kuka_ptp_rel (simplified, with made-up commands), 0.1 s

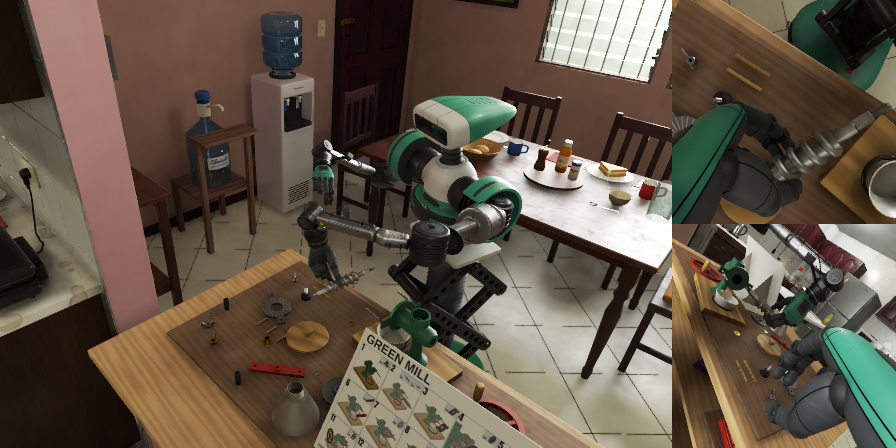R joints -9 47 35 126 115 -81 -50, 355 -254 200, 17 46 -87, 29 82 49, 23, tips 15 28 124, 23 65 126, 6 66 125, -10 40 66, -22 39 59. L joints 101 23 -94 75 100 -102 -38, 486 127 152, -17 69 -70, 16 72 68, 29, tips 14 -26 124, 24 -69 125, 5 -69 126, -10 -43 56, -22 -42 51. Torso joints 248. Base. Camera 976 1117 1026, -37 -77 -52, -91 41 4

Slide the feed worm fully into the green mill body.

R: GRIP(22.5)
L: PTP_REL {A1 -0.21, A2 1.15, A3 0.35, A4 1.40, A5 1.03, A6 -0.26, A7 -3.24}
L: GRIP(13.7)
